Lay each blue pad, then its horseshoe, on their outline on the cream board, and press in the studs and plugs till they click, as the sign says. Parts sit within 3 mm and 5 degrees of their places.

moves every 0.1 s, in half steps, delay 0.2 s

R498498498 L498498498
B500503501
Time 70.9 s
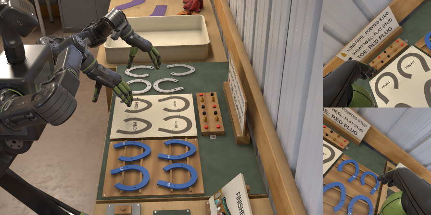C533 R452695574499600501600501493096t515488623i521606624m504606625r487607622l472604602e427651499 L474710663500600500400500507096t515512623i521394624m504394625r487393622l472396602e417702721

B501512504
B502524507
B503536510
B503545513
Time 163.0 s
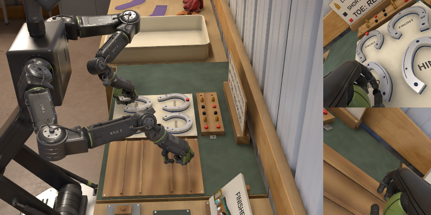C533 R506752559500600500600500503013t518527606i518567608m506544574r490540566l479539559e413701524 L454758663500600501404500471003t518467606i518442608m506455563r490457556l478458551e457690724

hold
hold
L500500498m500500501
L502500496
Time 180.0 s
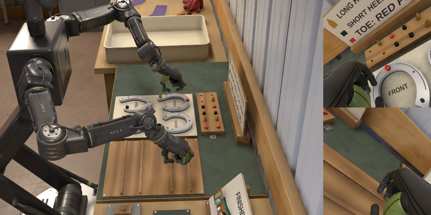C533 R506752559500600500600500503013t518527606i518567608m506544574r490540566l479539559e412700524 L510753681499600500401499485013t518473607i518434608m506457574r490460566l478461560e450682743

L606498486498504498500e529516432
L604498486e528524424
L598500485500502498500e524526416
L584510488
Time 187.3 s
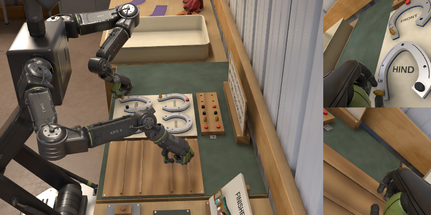C533 R506752559500600500600500503013t518527606i518567608m506544574r490540566l479539559e413700524 L448757682495600506425500434009t518470606i518436608m506456569r490459560l478460555e456679726

Ll500501503
Lr500500502
Lm500500501l501500501
Lt500495500i501505500
Ll500500501
Li501505500
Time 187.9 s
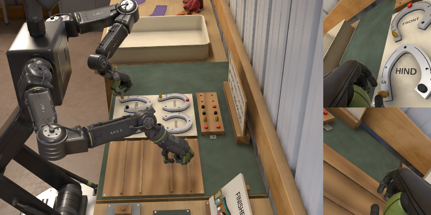C533 R506752559500600500600500503013t518527606i518567608m506544574r490540566l479539559e413700524 L448755682495600506425500434008t518470606i518436608m506457574r490460565l479461559e456676726

Li500505500
Li500505500
Lt499499500i500505500
Lt500498500i501505499
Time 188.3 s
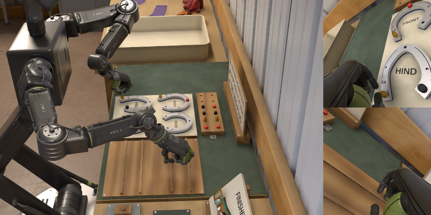C533 R506752559500600500600500503013t518527606i518567608m506544574r490540566l479539559e413700524 L448755681495600506425500434000t518465606i519443608m506457574r490460566l478461560e456676726

Lt500497500
Lt500497500
L497504506t500496500i500501500
L495512508t500496500
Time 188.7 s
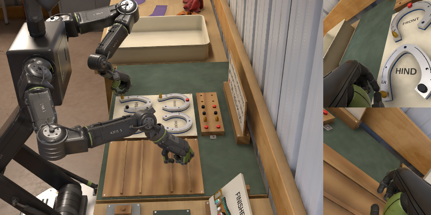C533 R506752559500600500600500503013t518527606i518567608m506544574r490540566l479539559e413700524 L448755681495600506425500434000t518462606i519448607m506457574r490460566l478461560e456676726

L495518506t500496500
L496524504t501496498i501505498l501500499
L496530504t503486492i503514492m500500497r500500498l501500498
L497534506t504478485i505521484r500500497l501500497
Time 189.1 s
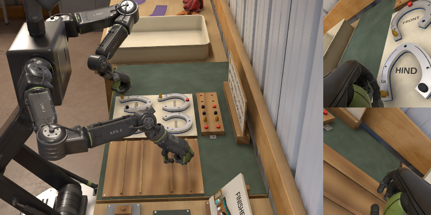C533 R506752559500600500600500503013t518527606i518567608m506544574r490540566l479539559e413700524 L447756682496600506425501434000t517459605i519448607m506457574r490460566l478461560e456678726

Lt505475484i505523484m500500497
L497528506m500500497r500500497l500500497
L497516506t505476485m500500497r500500497
L497502506t500501504i499501504m500500504r500500504l500500503
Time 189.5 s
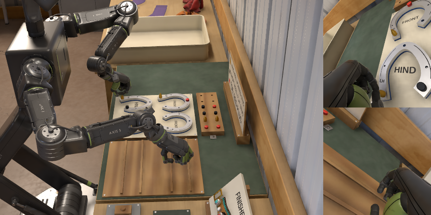C533 R505752559501600500600499503013t518527606i518567608m506544574r490540566l479539559e413700524 L447757682497600506425501434000t517460603i520448604m506456571r490460563l479461557e456679726

L497502506t500499503
Lt501498502i500499502
hold
hold
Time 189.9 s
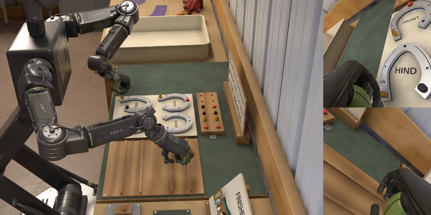C533 R506752559500600500600500503013t518527606i518567608m506544574r490540566l479539559e413700524 L448756682496600505425500434000t517460605i519449607m507457574r491460566l479461559e456678727

L496504504t500506501i498491501
L498500504t500516501i498485501
L498496504t500519501
L500492502t500517502
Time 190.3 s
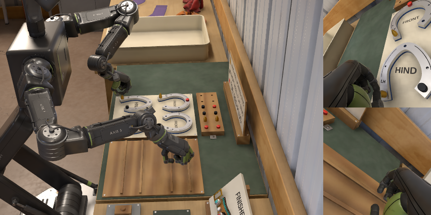C533 R506752559500600500600500503013t518527606i518567608m506544574r490540566l479539559e413700524 L447756682495600506425500434000t518461605i519444608m506456574r491460566l479461559e456678727

L512484497t500503500
L533480493500504500500t500496500
L561486488498508500500e493476513
L584494482498510498500t500497500e495480508
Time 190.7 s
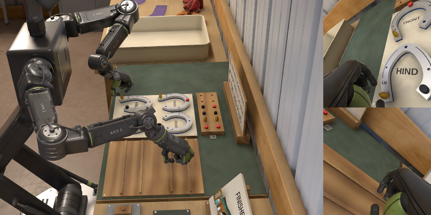C533 R506752559500600500600500503013t518527606i518567608m506544574r490540566l479539559e413700524 L450754682495600506425500434018t518477607i518434608m506456574r491460566l479461559e455676728

L596498479498512498500e497490506
L599498478496514498500e498494500
L601498478496514498500
L601498478496514498500
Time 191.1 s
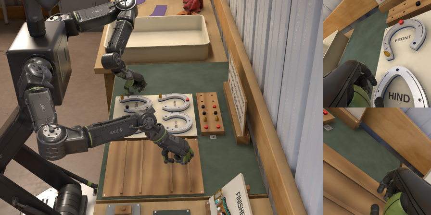C533 R506752559500600500600500503013t518527606i518567608m506544574r490540566l479539559e413700524 L469753678496600505420500441014t518473607i518434608m506456574r491460566l479461559e454673729

L601498478496514498500
L601498478496514498500e508508479
L603498478496514496500e509508475
L601498478496512496500e509514471
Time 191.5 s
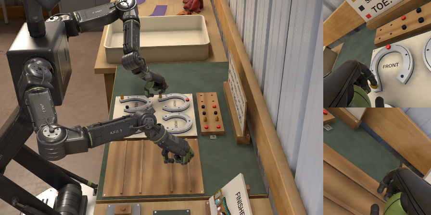C533 R506752559500600500600500503013t518527606i518567608m506544574r490540566l479539559e412700524 L491753673497600504414499449014t518473607i518434608m506456574r491460566l479461559e455674726

L601500478496512498500e509520467
L601498476494514497500e512524457
L601500478496514498500e511530453
L594504479496512496500e511536445
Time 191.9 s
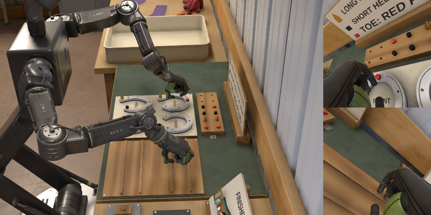C533 R506752559500600500600500503013t518527606i518567608m506544574r490540566l479539559e412700524 L514753668498600502410499457014t518473607i518434608m506456574r491460566l479461559e457678719

L578514482496510496500e509540445
L560524484496508498500
L531534491
L508536497498502498500
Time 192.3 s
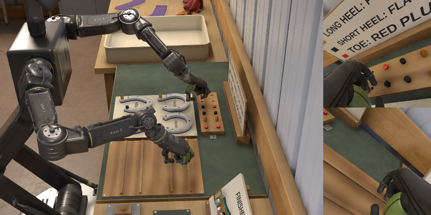C533 R506752559500600500600500503013t518527606i518567608m506544574r490540566l479539559e412700524 L533755663499600501406499465014t518473607i518434608m506456574r491460566l479461559e459686708

L496524500
hold
hold
L498498502
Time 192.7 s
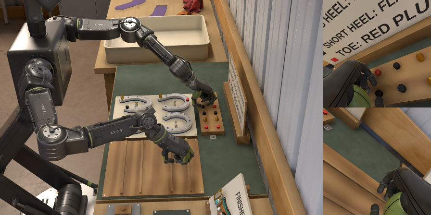C533 R506752559500600500600500503013t518527606i518567608m506544574r490540566l479539559e412700524 L536761663500600500406500467014t518473607i518434608m506456574r491460566l479461559e459689707

Lt500496500i500505500
L498502500
L498506500t500496500i501505500
Lt500497500i501506500
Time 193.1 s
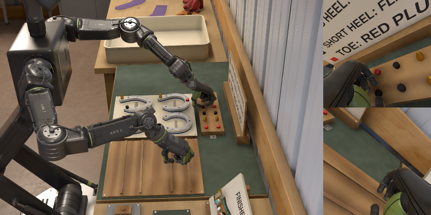C533 R506752559500600500600500503013t518527606i518567608m506544574r490540566l479539559e412700524 L536761662500600500406500467009t518471607i518437608m506456574r491460566l479461559e459690706

hold
Lt500498500i500505500
Lt500499498i500503498
Lt501493496i502507495m500500497r499500498l500500498
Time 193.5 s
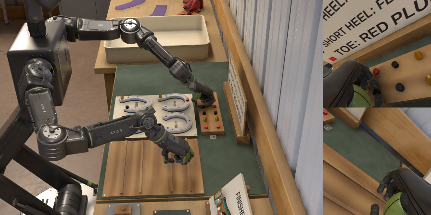C533 R506752559500600500600500503013t518527606i518567608m506544574r490540566l479539559e412700524 L536762662500600500406500467004t517468607i518442609m506456574r491460566l479461559e459690706

Lt502488493i503512492r500500497
Lt502486493i503513491m500500497r500500497l501500497
Lt501485493i502516491m500500497r500500497
L498494502t501485492m500500497r500500497l501499498
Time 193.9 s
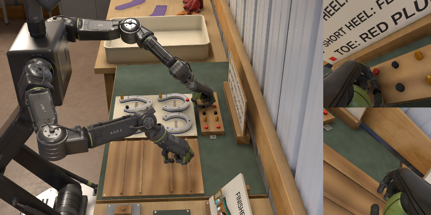C533 R506752559500600500600500503013t518527606i518567608m506544574r490540566l479539559e412700524 L536762662500600500406500467003t518467606i519443608m506456571r490460564l479461557e459690706

L498486502t500489494i503512493m500500497r500500497l500500498
L496470502t499493496i501509495m500500497r500500497l500500498
L490456501m500500497r500500497l500500498
L461456504500504500500m500500497l500499498e499460532
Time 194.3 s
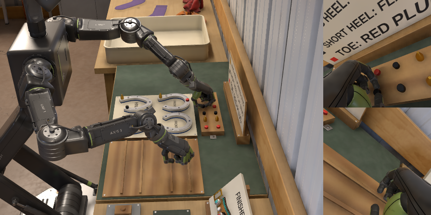C533 R506752559500600500600500503013t518527606i518567608m506544574r490540566l479539559e412700524 L536759662500600499406500466002t518466606i521443609m507456567r490460560l479460554e459689707

L429462507500510500500t501493496m500500497r500499498l500499498e495446554
L409474509500512500500i502510494m500499498e490454563
L399488508500512500500t501491495i502512492m500499498l500499499e488470557
L397496506500512502500t501489494i503513491r499499499l500499499e487478551
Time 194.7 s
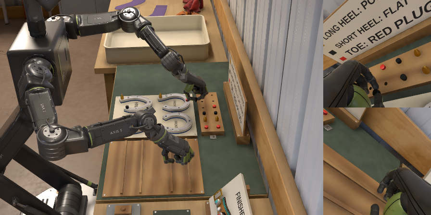C533 R506752559500600500600500503013t518527606i518567608m506544574r490540566l479539559e412700524 L523752663501600500404501472002t518467607i518443609m507456564r491459558l479459552e457679718

L401500506500512502500t501487493i503515490e488482541
L407508507502512502500t502485492i504516489r499499499e489488535
L421514506500510502500t502484491i504518488r500498499e494500522
L453526505500506502500e499512510
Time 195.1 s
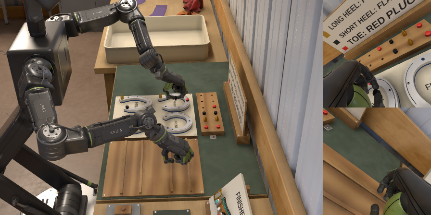C533 R506752559500600500600500503013t518527606i518567608m506544574r490540566l479539559e412700524 L502752664501600500402501481003t518467607i519443609m507455563r490458557l478458551e455674728

L484534502t501486492i504516489e504520496
L496526500t500490495i502512492
Lt500493496i502509494
L498498502
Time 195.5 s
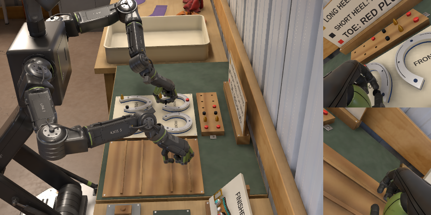C533 R506752559500600500600500503013t518527606i518567608m506544574r490540566l479539559e413700524 L497758664500600500401500483003t518467607i518443609m507455563r490457556l478458551e455677729

hold
hold
L498498500
hold
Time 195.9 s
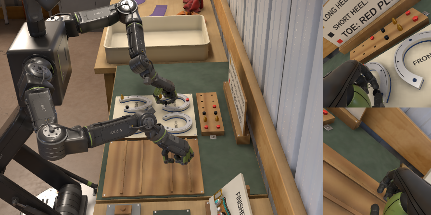C533 R506752559500600500600500503013t518527606i518567608m506544574r490540566l479539559e412700524 L496758664500600500401500483003t518467607i518443609m507455563r490457556l478458551e455677729

L498500500
L498504500
L498506502
L498506502
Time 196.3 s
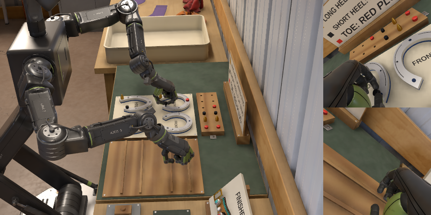C533 R506752559500600500600500503013t518527606i518567608m506544574r490540566l479539559e412700524 L496759664500600500401500483003t518467607i518443609m507455563r490457556l478458551e455678728

L498504502
L498500502
hold
hold
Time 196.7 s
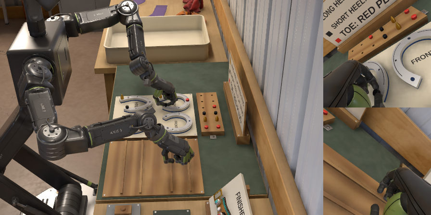C533 R506752559500600500600500503013t518527606i518567608m506544574r490540566l479539559e412700524 L496760664500600500401500483003t518467607i518443609m507455563r490457556l478458551e455678728

L498502502t500497498i501505497
L498504502t499500500i500501500
Lt500502500i500498500
Lt500505501i499495500
Lt500506500i499492499m500501503r500501502l500501501
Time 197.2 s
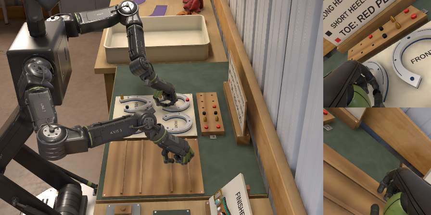C533 R506752559500600500600500503013t518527606i518567608m506544574r490540566l479539559e412700524 L496761664500600500401500483004t518467607i518442609m507455563r490457556l478458551e455679728

L498494502t500503500i500495499m500501507r500500504l501503503
L498486502t500499499i500498499m500502507r500501504l501502505
L498480504m500500506r500502506
L498484504m500500505r500502505l500500502
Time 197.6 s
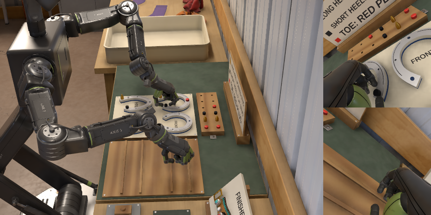C533 R506752559500600500600500503013t518527606i518567608m506544574r490540566l479539559e412700524 L496759664500600500401500483011t518472607i518436608m507457569r490458559l479461554e455678728

Lr500501504l500500502
hold
Li500501500r500500502l500500502
Lt500495500i501505500l500500502
hold
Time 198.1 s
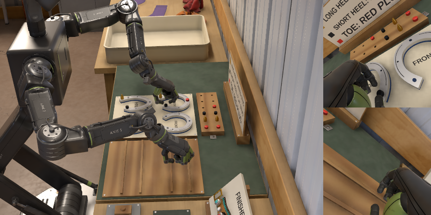C533 R506752559500600500600500503013t518527606i518567608m506544574r490540566l479539559e412700524 L496758664500600500401500483009t518470606i518436608m507457574r490459565l478461558e455677729

Li501505500
Li500505500
Li500505500m500500501
Lt499498500i500505500
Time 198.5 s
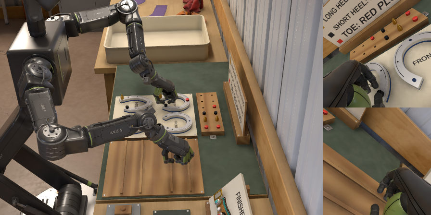C533 R506752559500600500600500503013t518527606i518567608m506544574r490540566l479539559e412700524 L496758664500600500401500483001t518465606i519442608m507457574r490460566l478461559e455677729

Lt500497500i501505500
Lt500497500
L498500502t500497500
L500506502t500496500
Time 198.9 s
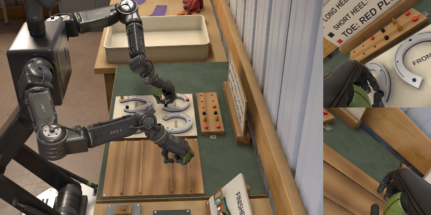C533 R506752559500600500600500503013t518527606i518567608m506544574r490540566l479539559e412700524 L496758664500600500401500483000t518463606i519448608m507457574r490460566l478461559e455677729

L500514504t500496500
L500518504t500498499i500501499
L498524504t501495497i501506497m500500499r500500499
L496530504t502485491i503515490m500500497r500500497l501499498
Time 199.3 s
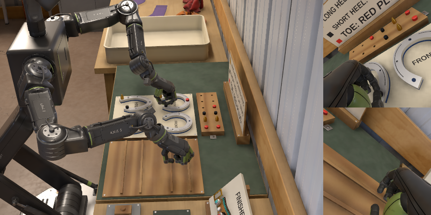C533 R506752559500600500600500503013t518527606i518567608m506544574r490540566l479539559e412700524 L497759664501600499401500484000t517460606i520448607m507457574r490460566l478461559e455679729

L496534504t504477483i505522482e503512492
Lt505475482i505523482m500500497r500500497l501499497e503510492
L495530506m500500497r500500497
L495514506m500500497r500500497l500500498
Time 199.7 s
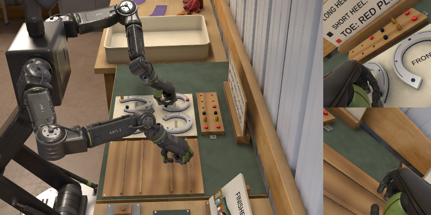C533 R505752559500600500600500503013t518527606i518567608m506544574r490540566l479539559e413701524 L497760664502600499401501484000t517460604i520450605m507457571r490459563l479460557e455679728

L495496506m500500497r500500497l500500498
L495476506m500500497r500500497l500500498
L495458506t506474480i506522480m500500497l500499498
L494466503t504480487i504516487m500500497r500499498l500499498
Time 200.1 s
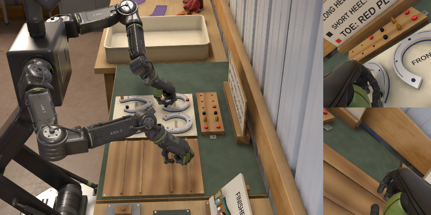C533 R506753559500600500600500503013t518527606i518567608m506544574r490540566l479539559e413701524 L497758664500600500401500483000t517460606i520451607m507457567r490460560l479460554e455677729

Lt504482488i504515488m500499498
Lr499498499
Lt504481487i504516487m500499500r499499500
L500498502t505478485i505518485
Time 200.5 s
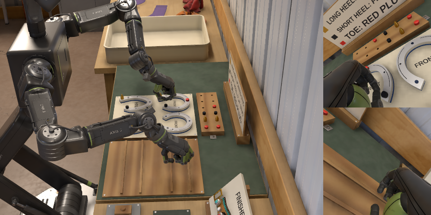C533 R506752559500600500600500503013t518527606i518567608m506544574r490540566l479539559e412701524 L496754664500600500401500483000t517459606i519450607m507456565r490458558l478459552e454675730

Lt504479486i504517486m500499499r500499499l500500499
Lt503484489i503513489m500500497r500499498l500499498
Lt503489492i503509492m500500497r500499498
Lt502492494i502506494m500499497r500499498l500499498
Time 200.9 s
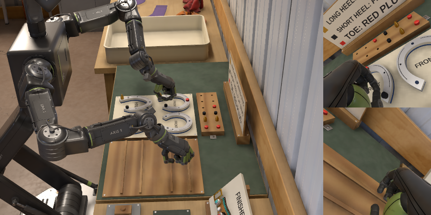C533 R506752559500600500600500503013t518527606i518567608m506544574r490540566l479539559e412701524 L496754665500600500401500483000t517459606i520450608m507455563r490457557l478458551e454675730

Lt502493494i502505495m500499497r500499498l500499498
L504498500t502496496i502503497m500500498
L520494500500502500500t501502498i500497499m500502503r500501502l500501501
L540492500500504500500t500511501i497488502m499502510r500502504l502503506e503496490
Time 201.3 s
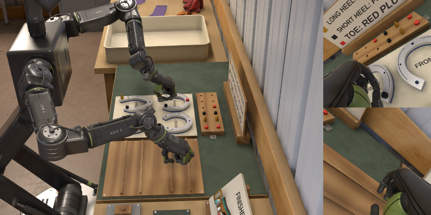C533 R506752559500600500600500503013t518527606i518567608m506544574r490540566l479539559e412701524 L497754664500600500401500483000t517459605i523450606m507454560r490456554l478457549e454675730

L566494498500506498500t500516502i497482503m499500510r500503508l501503510e506500484
L585496498500506498500t500514503i498485502m500500507l501502508e508510477
L593498499498508500500t500507501i498493501m500500506e511518471
L595496497498508500500t500501500r500500502l500500502
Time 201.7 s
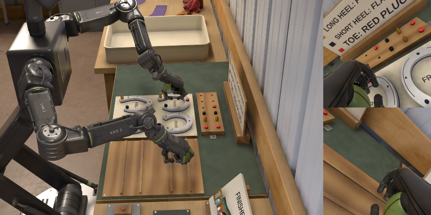C533 R506752559500600500600500503013t518527606i518567608m506544574r490540566l479539559e412700524 L510753664500600500401500487014t517473606i519433608m506456570r490460562l479461558e455676726

L597496497500508498500i499501500r500500502
L595498497500508498500r500500502
L593498497498508498500t500499500r500500502
L587504498498506498500
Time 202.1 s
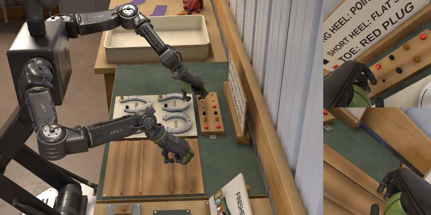C533 R506752559500600500600500503013t518527606i518567608m506544574r490540566l479539559e412700524 L531753663499600500400499493015t517474606i518432608m506456574r490460564l478461559e458682717

L566516498500506498500r500500501
L546528499t500499500i500501499
L522534500
L506534503498500496500
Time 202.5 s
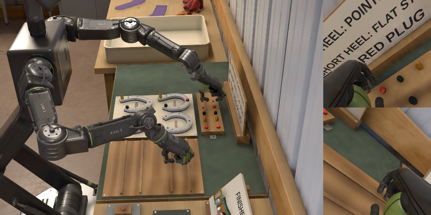C533 R506752559500600500600500503013t518527606i518567608m506544574r490540566l479539559e412700524 L547756663499600500400499497014t517474606i518432608m506456574r490460566l478461560e458692703

L498520502e496526498
L496506504
L496500504500500500500
hold
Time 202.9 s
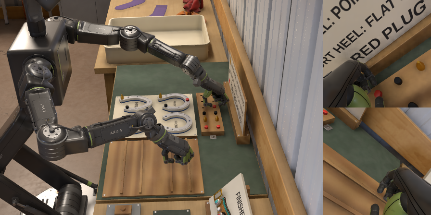C533 R506752559500600500600500503013t518527606i518567608m506544574r490540566l479539559e412700524 L548762663500600500400500497014t518473606i518433607m506456574r490460566l478461560e458697701

hold
hold
hold
L496496502
hold
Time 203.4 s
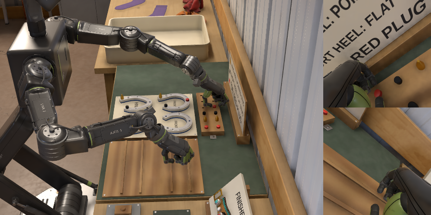C533 R506752559500600500600500503013t518527606i518567608m506544574r490540566l479539559e412700524 L548762663500600500400500497014t518473606i518433607m506456574r490460566l478461560e458697701

L496496502
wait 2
L496502504t500496500i500505500
L496506504
L496506504t500496500i500505500
L496500502i501505500
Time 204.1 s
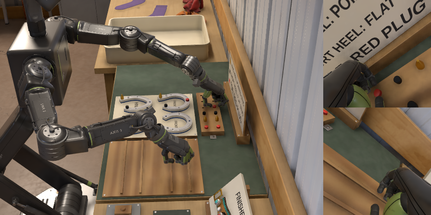C533 R506752559500600500600500503013t518527606i518567608m506544574r490540566l479539559e412700524 L547762663500600500400500497009t518470606i518436608m506456574r490460566l478461560e458698702

Lt500498500i501505500
Lt500498500i501505500
Lt500499500i499500500
Lt500496497i500504497m500500499r500500499l501500499
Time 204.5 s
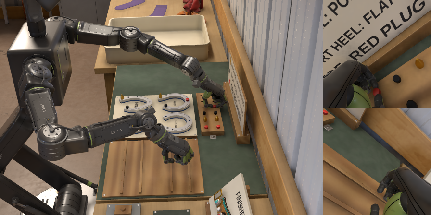C533 R506752559500600500600500503013t518527606i518567608m506544574r490540566l479539559e412700524 L547763663500600500400500497005t517468607i519441608m506456574r490460566l478461560e458698702

Lt501491494i502509494m500500497r500500497l501500497
Lt502486493i503514492
L496492502t501489495i502512493m500500497r500500497l501500497
L496486502t500494497i501508496m500500497r500500497l501500498
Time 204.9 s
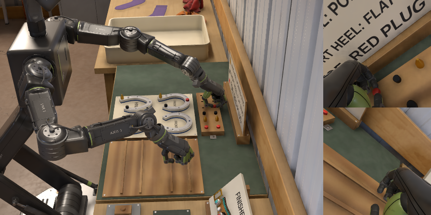C533 R506752559500600500600500503013t518527606i518567608m506544574r490540566l479539559e412700524 L547763663500600500400500497003t518467606i519441607m506456572r490460563l479461557e458698702

L496470502t500495497i501507496m500500497l500500498
L492458503m500500497r500500497l500500498e500486520
L469456509500504500500m500500497l500500498e505476551
L443462512500506500500m500500497r500499497l500499498
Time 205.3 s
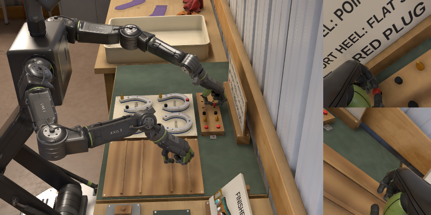C533 R506752559500600500600500503013t518527606i518567608m506544574r490540566l479539559e412700524 L547757663500600500400500497003t518467606i518441608m506456568r490460560l479460555e458695705

L422470516500508500500t501494497i502508496m500500497l500499498
L408484517500510502500t501492496i502510495
L402492518500512502500t501490495i502511494m500499498r499499499l500499499
L398496518500512502500t501489494i502513492l500499499e478484576
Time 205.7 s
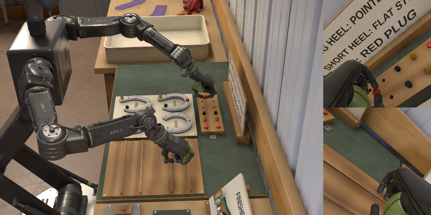C533 R506752559500600500600500503013t518527606i518567608m506544574r490540566l479539559e412700524 L532752665501600500400501503003t518467606i519441608m506456564r490459557l479459552e457688724

L398500518500512502500t501487493i503514491m500499499r500499499e475482566
L398500518500512502500t501486492i503515490r500499499
L396500518500512502500
L396500518500512502500t502483491i503517489r500499499
